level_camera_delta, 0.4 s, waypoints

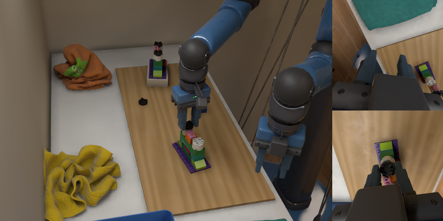R 88 712 877, 0 100 0, 91 0 41, 31. L 260 643 638, 0 100 1, -96 0 30, 43. Base. Camera 825, 2 61 79, 100 -4 0

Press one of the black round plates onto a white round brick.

R500508500500500500470 L500500500 B500500500
